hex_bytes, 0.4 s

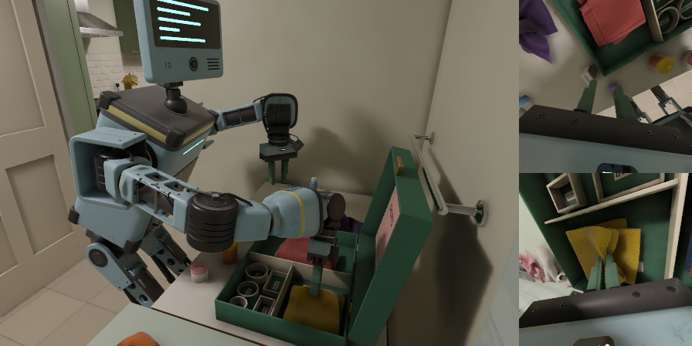R 134 531 580, -16 89 -43, 32 46 83, 4. L 58 365 887, 0 100 0, -91 0 -42, 31. Base. Camera 1389, 0 36 93, 100 0 0

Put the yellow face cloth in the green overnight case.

80B94484597780E7F7FFF800800800800800800B77800800800
